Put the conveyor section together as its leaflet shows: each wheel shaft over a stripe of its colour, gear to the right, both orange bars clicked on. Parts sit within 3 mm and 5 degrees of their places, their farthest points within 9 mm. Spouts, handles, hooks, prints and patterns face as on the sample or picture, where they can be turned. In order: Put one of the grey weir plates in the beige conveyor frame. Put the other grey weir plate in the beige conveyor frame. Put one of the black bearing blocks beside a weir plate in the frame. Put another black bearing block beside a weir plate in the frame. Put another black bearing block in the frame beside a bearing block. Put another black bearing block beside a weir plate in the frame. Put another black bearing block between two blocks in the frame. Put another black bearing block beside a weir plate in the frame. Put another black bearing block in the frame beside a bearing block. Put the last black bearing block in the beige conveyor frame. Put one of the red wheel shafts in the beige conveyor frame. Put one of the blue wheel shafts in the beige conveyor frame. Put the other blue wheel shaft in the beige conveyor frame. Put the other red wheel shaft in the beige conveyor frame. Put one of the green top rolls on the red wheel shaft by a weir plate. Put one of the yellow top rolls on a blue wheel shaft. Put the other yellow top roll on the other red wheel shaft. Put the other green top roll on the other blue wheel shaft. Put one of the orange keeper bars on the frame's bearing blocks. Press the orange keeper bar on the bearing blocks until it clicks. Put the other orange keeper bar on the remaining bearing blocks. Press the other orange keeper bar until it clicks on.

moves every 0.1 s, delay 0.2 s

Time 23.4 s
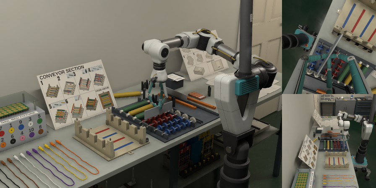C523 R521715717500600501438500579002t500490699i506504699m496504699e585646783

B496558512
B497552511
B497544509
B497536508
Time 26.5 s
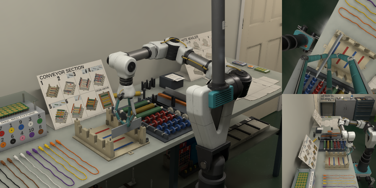C523 R485719680500600500434500575002t500490699i506504699m496504699e542648749

R499503500501500495500
R499506500
R498506498
R497504496
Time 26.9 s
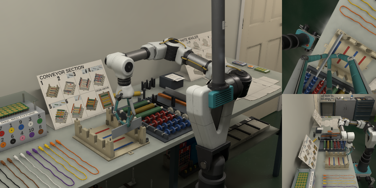C523 R485720681505600501434503575002t500490699i506504699m496504699e540649747

R498505496499500501500
R500506498498500502500
R502510500497500503500
R503513501497500503500
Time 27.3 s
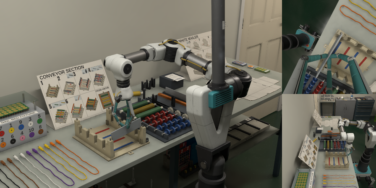C523 R485722680505600500434503575002t500490699i505504699m496504699e540650747

R502519501498500503500
R501524500
R500526499t500506498i495495497
R500524499
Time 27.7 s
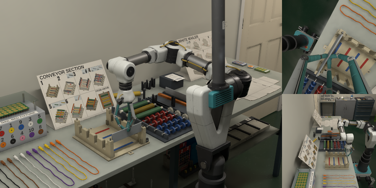C523 R485726681501600497434503575002t500490699i505504699m495504699e542653750

R500520498
R500518498
R500518498
R500520498
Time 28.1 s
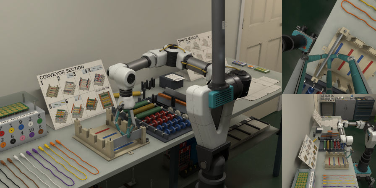C523 R485734681501600497434503575002t500490699i505504698m495504699e541658751

R500520499
R499518498
R500512499
hold
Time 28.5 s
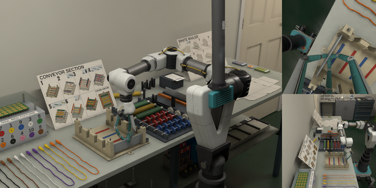C523 R485741681501600497434503575002t500490699i505504698m495504699e541661751

hold
hold
hold
Rt500505498i496497499m505496498
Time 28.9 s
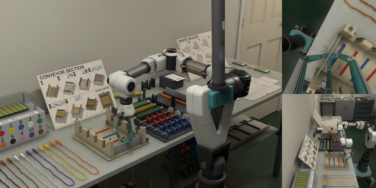C523 R485743681501600497434503575002t500490699i505504698m495504699e541663751

Rt500502499i499499499m502499499
Rt500499500i501500500m499500500
Rt500499500i501500500m499501500
Rt500498500i502501500m498501500
Rt500498500i502501500m498501500
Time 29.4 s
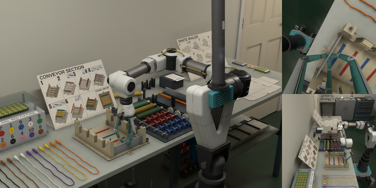C523 R485743681501600497434503575004t500489700i506505698m495505699e541663751

Rt500495500i505503500m494503500
Rt500497500i505502501m494503500
Rm495502500
Ri503501501
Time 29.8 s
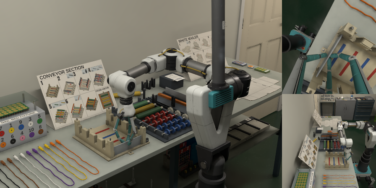C523 R485743681501600497434503575013t500485700i510507698m491507699e541663751

Rm498500500
Rm499500500
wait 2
R500487498t500497500i503501500m497501500
R500473499
R501453502t500498500
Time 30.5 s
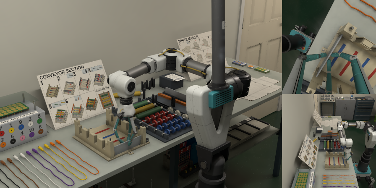C523 R485743681501600497434503575018t500484700i513508699m487508699e541663751

R504443508500502500500
R512447526500508500500
R521462546501514499500e539477532
R529478562501519499500
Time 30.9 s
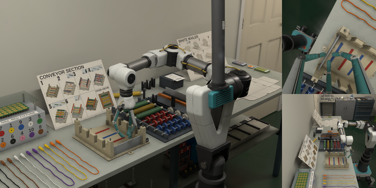C523 R485731682501600497434503575024t500481700i516509700m484509699e542657752

R533489570501521499500
R535496573501522500500
R535498574501522500500
R535499574501522499500
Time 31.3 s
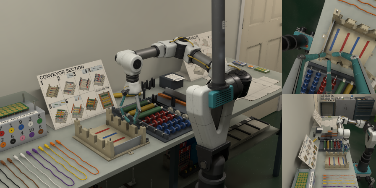C523 R493722699500600498449502586024t500481700i516509700m484509699e557651763

R535499574501522499500
R534499574501522499500e567505525
R534499574501522500500e566505520
R534499574501522500500e563504515
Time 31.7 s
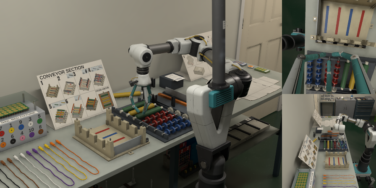C523 R505721724500600498472502596024t500481700i516509700m484509699e579652775

R534499574501522500500e561504511
R535499574501522499500
R535498573501522499500
R534499574501522499500
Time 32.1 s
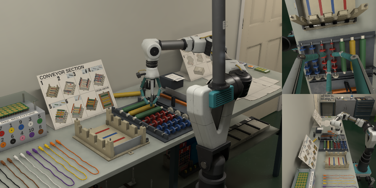C523 R517722749499600498496502600024t500481700i516509700m484509699e600654781

R534499574501522499500
R534499574501522499500
R535499574501522500500e534504498
R535498574501522500500e531503497
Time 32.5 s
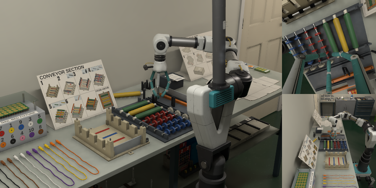C523 R528721773500600499521501598024t500481700i516509700m484509699e617656782

R535498574501522500500e525502497
R534498574501522499500
R534499574501522499500
R534498574502522499500
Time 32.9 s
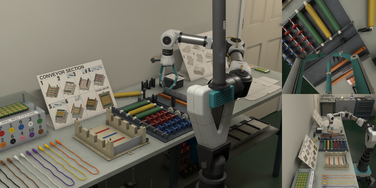C523 R540721798499600499545502589024t500481700i516509700m484509699e627657781

R533500571502522500500
R528512559502519500500
R522525544501514500500
R513534527501508499500
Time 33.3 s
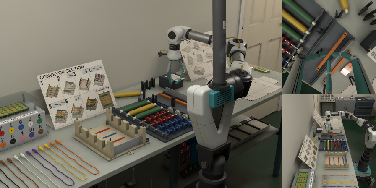C523 R551721823500600499566501575024t500481700i516509700m484509699e629658780

R507533514
R502524504
R501512500
hold
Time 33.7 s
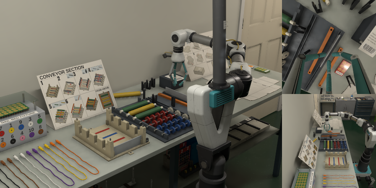C523 R557731835500600499575500567024t500481700i516509700m484509699e628662781

hold
hold
hold
hold
hold
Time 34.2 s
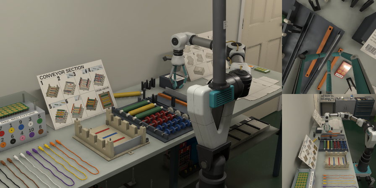C523 R557734835501600500575500566024t500481700i516509700m484509699e629663781

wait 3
R499498498
hold
hold
R499507498
R499517498501500501500
R499523498
R499523498
R500515498
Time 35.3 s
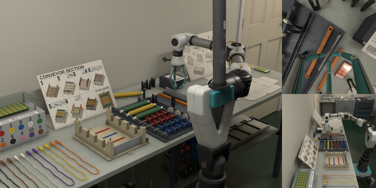C523 R557736835500600500575500566024t500481700i516509700m484509699e628664781

R500508498
hold
hold
hold
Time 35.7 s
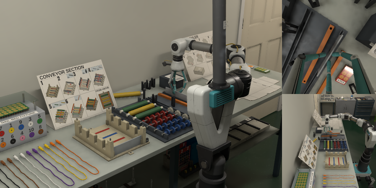C523 R557743835500600500575500566024t500481700i516509700m484509699e629667781

Rt500505500i496498500m504498500
hold
Rt500505500i496498500m504498500
Rt500505500i496498500m504498500
Rt500505500i496498500m504498500
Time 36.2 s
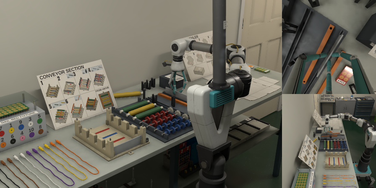C523 R557743835500600501575500566017t500485700i513508700m486508699e629667781

Rt500505500i496497500m504498500
Rt500501500i496497500m504498500
Ri500499500m504497500
Rm504497500
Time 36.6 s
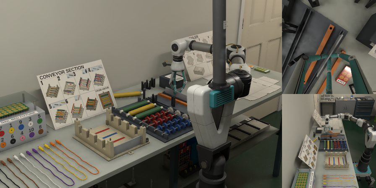C523 R557743835500600500575500566008t500490700i509506700m491506700e629667781

Rm504497500
Rt500502499i498499499m501498499
Rt500507498i492496497m506495497
Rt500508497i491495496m508494496
hold
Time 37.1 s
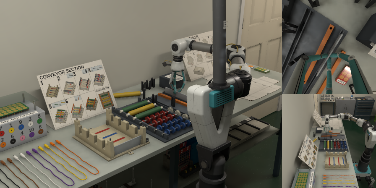C523 R557743835500600501575500566006t500489700i509505700m494504700e629667781

hold
Ri495495498
hold
hold
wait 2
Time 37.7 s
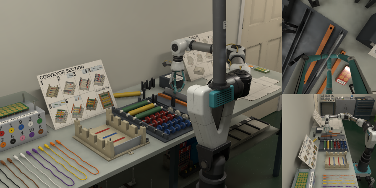C523 R557743835500600501575500566002t500490699i505504699m495504699e629667781

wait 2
R500486499e496494501
R500472499e497488500
R499454498
R498441496500501500500
R491434489500504500500
R481436480500508500500
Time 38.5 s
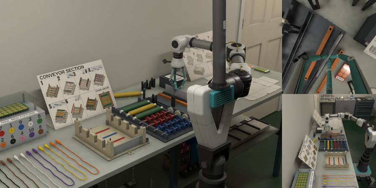C523 R557736835500600501575500566002t500490699i505504699m495504699e629663781

R466453466500513500500
R453473454500518499500
R445489447500522499500e471492501
R441497444500523500500e467493501
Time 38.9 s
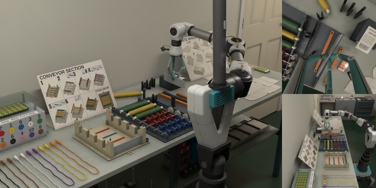C523 R551717830499600501580500561002t500490699i505504699m495504699e626656781

R440498442499524500500
R440498442499523501500
R440499442499523500500
R440499443500523500500
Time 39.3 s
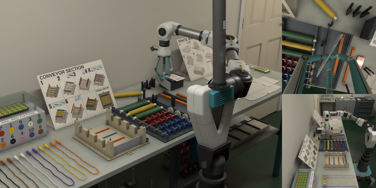C523 R533715814500600501592500539002t500490699i505504699m495504699e615653781

R440499442500524500500
R440499442500524501500
R441499442500524501500
R441498442500524501500e445494484
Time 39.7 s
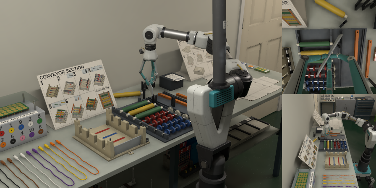C523 R513715796500600500599499514002t500490699i505504699m495504699e600652780

R440498442500524501500
R440498443500524501500
R440499443500524501500
R441499443500524501500
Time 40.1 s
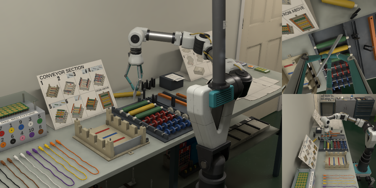C523 R493715777500600500599500487002t500490699i505504699m495504699e581650775

R441499443500524501500
R441499442500524501500
R440499442500524500500
R440499442500524500500
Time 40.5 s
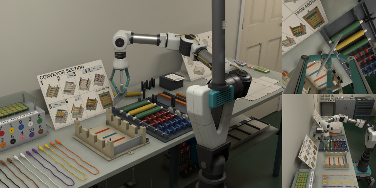C523 R473715760500600500592500460002t500490699i505504699m495504699e562649766

R442499443500523501500
R445500447500522501500
R458506458500517501500
R472513471501512501500
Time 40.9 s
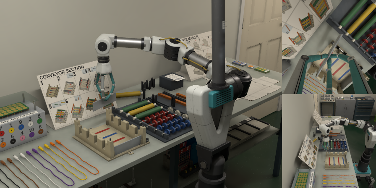C523 R453715741500600500578500437002t500490699i505504699m495504699e541650749

R486512485
R494507494
hold
R501500498
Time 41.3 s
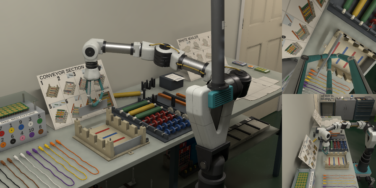C523 R441718731500600500567500426002t500490699i505504699m495504699e531653735

hold
hold
hold
hold
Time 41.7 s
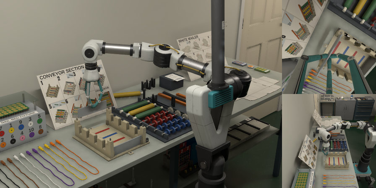C523 R440719730499600501566501425002t500490699i505504699m495504699e530653735

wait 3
R501499499
hold
hold
R502500498502501498500
R503501497504501496500
R502504497504501496500
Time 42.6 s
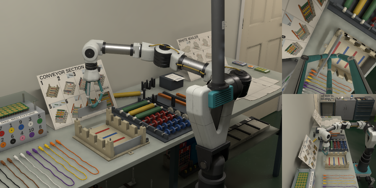C523 R441719730499600501566501425002t500490699i505504699m495504699e531653735

R501506498
R500506497
R498504496501500500500
R499504497500500502500
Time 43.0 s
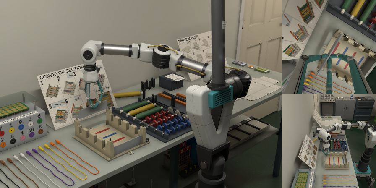C523 R441720730503600504566501425002t500490699i505504699m495504699e529653732

R501506498498500503500
R503509501497500503500
R504513501497500503500
R503519501
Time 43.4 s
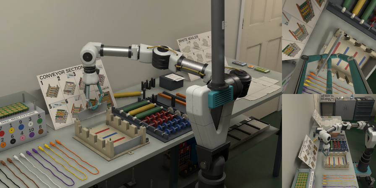C523 R441722730502600504566502425002t500490699i505504699m495504699e529654733

R502523500
R502525500
R501524499
R501520499
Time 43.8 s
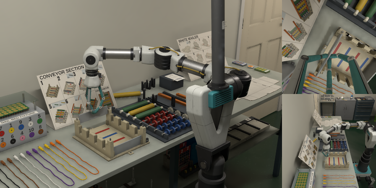C523 R441728730499600501566502424002t500490699i505504699m495504699e531657737

R501517499
R501518499
R501520499
R501520499
